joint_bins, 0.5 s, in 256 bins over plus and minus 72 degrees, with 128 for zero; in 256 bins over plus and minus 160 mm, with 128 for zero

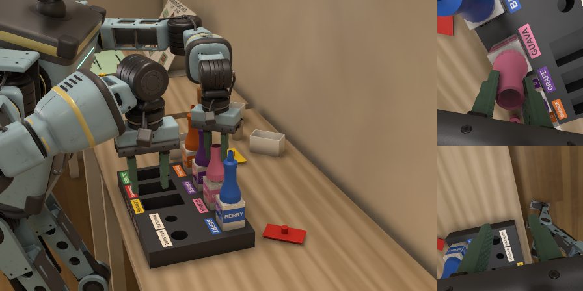R joints 103 85 -65 119 -80 108 106, 349 -433 292, 0 0 -100, -94 -35 0, 45. L joints 110 -3 -93 76 93 -87 149, 463 -89 182, 1 0 -100, -94 34 -1, 28. Torso joints 471. Base. Camera 509 -1392 829, -3 90 -43, 100 3 -1

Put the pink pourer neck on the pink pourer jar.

128 128 128 128 128 128 128 105 127 128 129 127 127 126 35 51 128 128 128 128
